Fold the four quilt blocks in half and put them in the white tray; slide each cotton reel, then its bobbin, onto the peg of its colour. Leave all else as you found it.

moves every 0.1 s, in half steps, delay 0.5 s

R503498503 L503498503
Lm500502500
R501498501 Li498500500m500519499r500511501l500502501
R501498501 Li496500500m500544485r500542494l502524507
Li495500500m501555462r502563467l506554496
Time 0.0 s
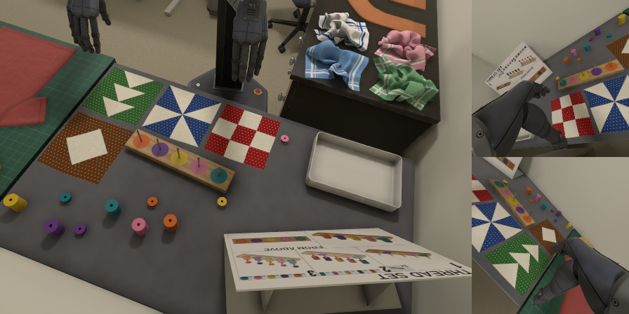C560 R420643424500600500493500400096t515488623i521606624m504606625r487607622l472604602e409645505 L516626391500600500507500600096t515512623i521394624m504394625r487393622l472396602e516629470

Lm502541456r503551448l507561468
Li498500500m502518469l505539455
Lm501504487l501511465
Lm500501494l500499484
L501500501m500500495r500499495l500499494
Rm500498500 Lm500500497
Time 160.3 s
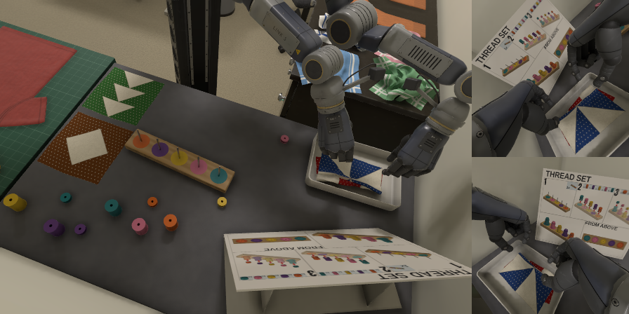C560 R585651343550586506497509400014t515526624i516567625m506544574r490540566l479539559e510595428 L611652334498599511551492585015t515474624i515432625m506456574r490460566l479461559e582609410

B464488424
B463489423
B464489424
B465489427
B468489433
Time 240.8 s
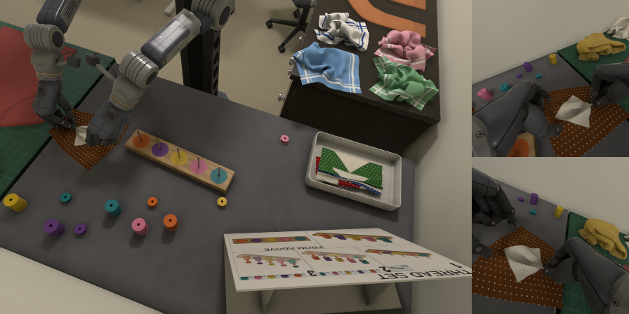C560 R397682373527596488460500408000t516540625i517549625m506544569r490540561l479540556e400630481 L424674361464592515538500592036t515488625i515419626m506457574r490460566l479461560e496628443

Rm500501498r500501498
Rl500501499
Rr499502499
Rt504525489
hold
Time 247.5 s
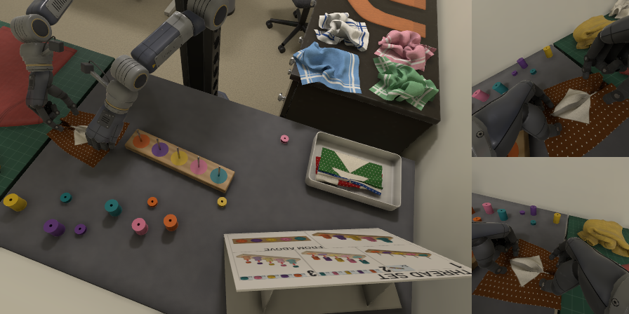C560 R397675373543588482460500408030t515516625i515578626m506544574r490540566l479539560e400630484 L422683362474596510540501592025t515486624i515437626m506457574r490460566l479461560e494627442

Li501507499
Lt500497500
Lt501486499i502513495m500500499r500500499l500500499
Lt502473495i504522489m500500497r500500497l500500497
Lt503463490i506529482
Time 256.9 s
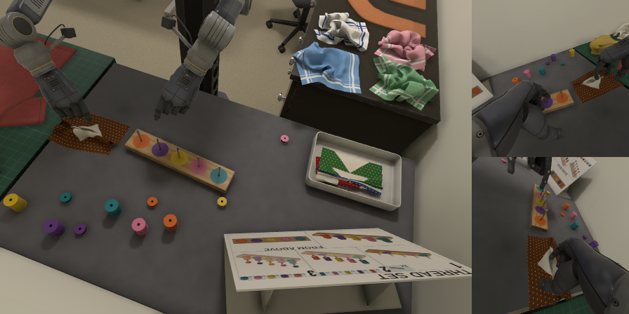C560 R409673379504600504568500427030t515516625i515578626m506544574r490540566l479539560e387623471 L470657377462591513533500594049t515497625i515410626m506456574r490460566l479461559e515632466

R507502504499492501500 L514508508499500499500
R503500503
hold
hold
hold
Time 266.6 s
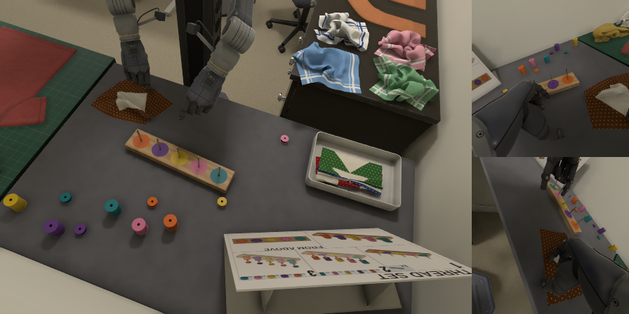C560 R445683420500600500529500404022t515521624i516573625m506544573r490540564l479540558e418628520 L483665383465593512533500594049t515497625i515410626m506456574r490460566l479461559e519631477

R508502489500526500500t500495500i498512500m500500502r500500502l500500502
R507502487500526500500t500499500
R506502486500526500500i500504500
R506502486500526500500t501502500
R506502486500526500500t503503500i501496500
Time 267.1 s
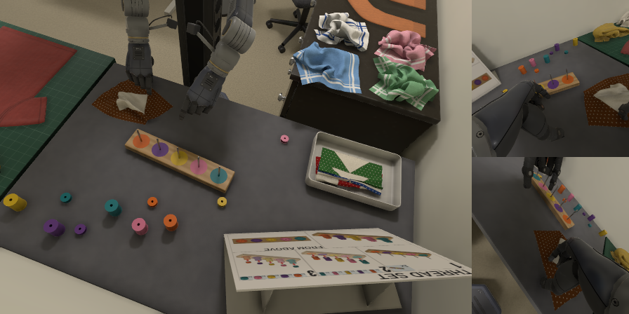C560 R448683416500600500504500400027t515518625i515575625m506544572r490540564l479539558e418630516 L483665383465593512533500594049t515497625i515410626m506456574r490460566l479461559e519631477

R504502487500528500500t503503500i501495500
R503502486500526500500t503503500i501495500
R503502489500520500500
R501502493500514500500t502503500i500498501
R500502497
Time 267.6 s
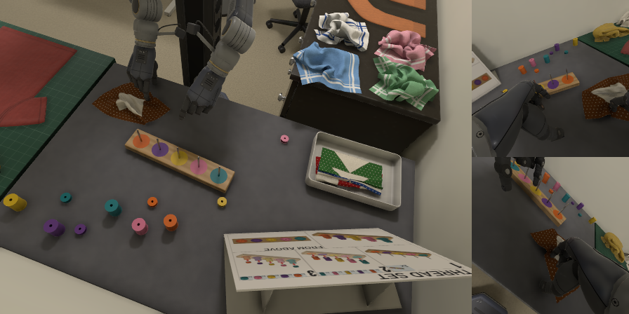C560 R450683412500600500480500402035t513514624i514584625m506544574r490540566l479539559e415632508 L483665383465593512533500594049t515497625i515410626m506456574r490460566l479461559e519631477

Rt502503500
Rt500501500i500502500
Rt499499500
R499500504i500503500
R496488504503496494500t498498500 L500500503501500499500
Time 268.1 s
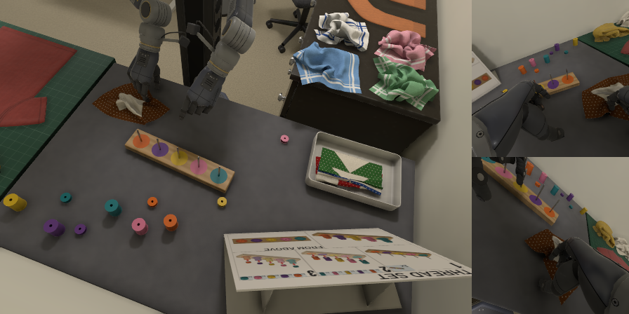C560 R450683409500600500462500408029t516516624i515576626m506544574r490540566l479539559e411632497 L483665383465593512533500594049t515497625i515410626m506456574r490460566l479461559e519631477

R493474504503492489500i499503500 L501500504503500500500
R489460506503490486500i500501500 L500498506504500501500
R486454506504486484500i500500499 L501500507506500500500
R484458504507484484500i500499500 L504502507506500500500
R484468502508482486500 L503502508506500500500
R483478494511480489500 L497502511507498499500
R480484486513480490500 L490502516508496500500
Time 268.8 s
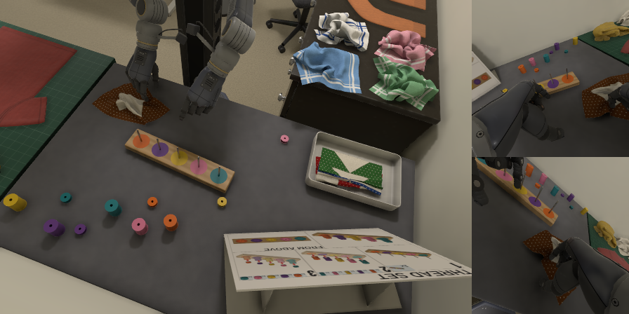C560 R450680409504600501464502407030t515516624i515578626m506544574r490540566l479539559e412632499 L483665383465593513533499594049t515497625i515410626m506456574r490460566l479461559e519631477

R476488473514478491500 L483506523508494500500
R473490465516476490500 L476508527510492499500
R470492456517474491500 L469508528511490500500
R470492453517476491500 L465508530511490500500
R473494456516478493500 L466512531511492500500
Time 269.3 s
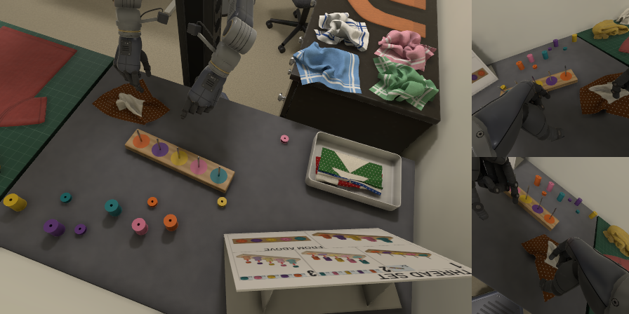C560 R446671410517598510480513403030t515516624i515578626m506544574r490540566l479539559e414632502 L483665386465592518533494594049t515497625i515410626m506456574r490460566l479461559e519631476

R479496465513480493500e464478431 L466512531510492499500
R484500473511482494500 L465512530510492499500
R486504477511484497500 L465512530508492500500
R490512482511486500500 L463516531507494499500
R493516484510488501500 L465518530507494499500
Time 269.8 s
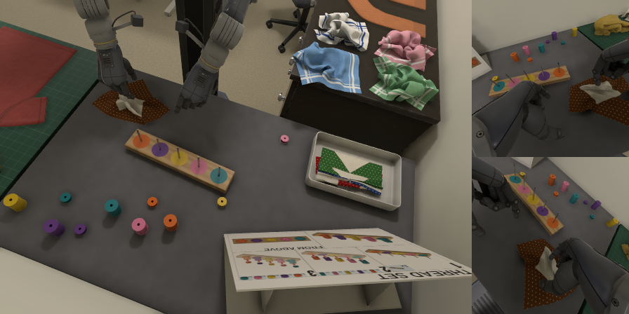C560 R439668400520594528503528404030t515516624i515578626m506544574r490540566l479539559e406631484 L477668392463590524525484596049t515497625i515410626m506456574r490460566l479461559e522630479

R496520490506492500500 L472520523507496499500
R497524494503496500500 L480522514
R497534500501498501500 L489524509
R500538503 L496528504
R503534506 L499524501
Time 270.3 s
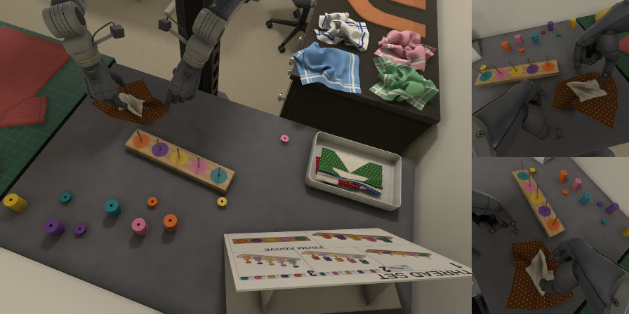C560 R434669393518589543520539410030t515516624i515578626m506544574r490540566l479539559e399625468 L467671400462588530518476595049t515497625i515410626m506456574r490460566l479461559e525629481

R501524504 L499518501
R500512503
hold
Ri500502500
hold
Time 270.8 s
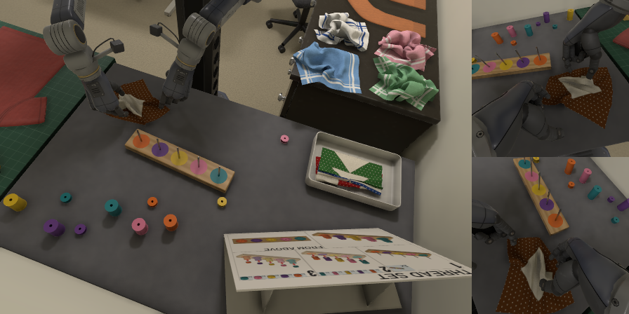C560 R433677391515587547524543413030t515516624i515578626m506544574r490540566l479539559e399624465 L462678404462587532516473595049t515497625i515410626m506456574r490460566l479461559e526629481

L501502504
R496502501i500503500 L503502503i500499499
R491502497 L506502503
R484502493i499504500 L509502503
R482500490 L510500504
R480500489i498505500 L510500504i499500500
R482502487i498506500 L510500504
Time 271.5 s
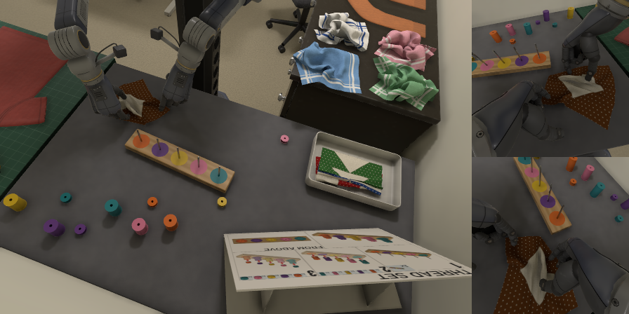C560 R433680391515587546524542412029t515516624i515576625m506544574r490540566l479539559e399624465 L462680404462587531516473595049t515497625i515410626m506456574r490460566l479461559e526629481

R482500487 L510500504
R480500489i498507501 L510502504
R480500489i498507501 L509502503
R482502487 L510500501i499501501
R482502487i498507500 L511500503
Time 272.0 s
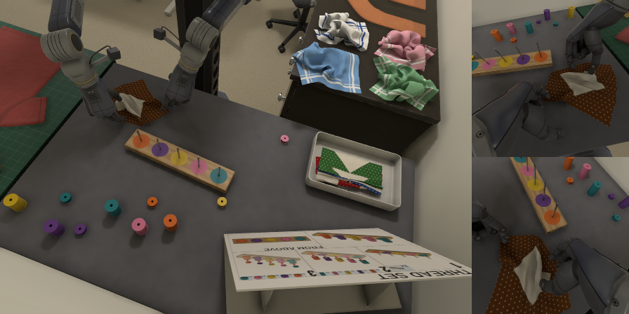C560 R430680389516587547524542413029t515516624i516575625m506544574r490540566l479539559e398623463 L464680404462587531516473595049t515497625i515409625m506456574r490460566l479461559e526629482

R480502489i498508500 L509502503
R483502492 L507502504
R489502494i499509500 L506502503501498499500i498500500
hold
Li498500499
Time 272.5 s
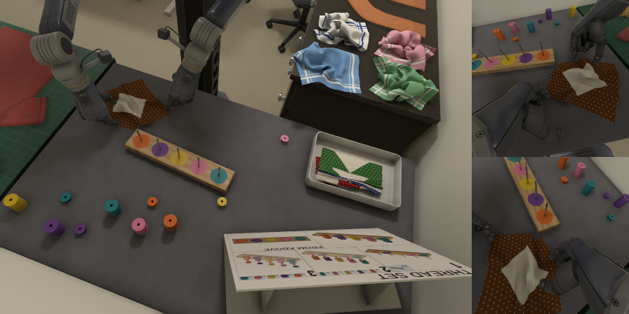C560 R425680385516587547525542413029t515516624i515575625m506544574r490540566l479539559e397621460 L467680405462587531516473595049t515497625i515410626m506456574r490460566l479461559e527628483

R497502500i498509500
hold
Ri498510500 Li499499500
hold
hold
R499496501i498510500
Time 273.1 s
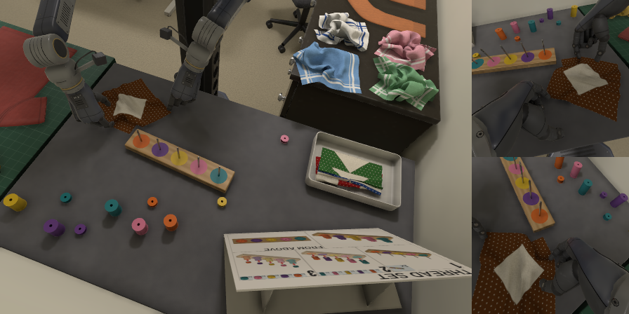C560 R423680383516587546524542413029t515516624i515576625m506544574r490540566l479539559e396620458 L468680405462587531516473595049t515497625i515410625m506456574r490460566l479461559e527628484

R500488500i498511500
R507484499
R514482497i500502500
R521484498i501493500 Li499497500
R525488497i501491500 Li499497499
R530494493i501493500
R531496494
R530498496
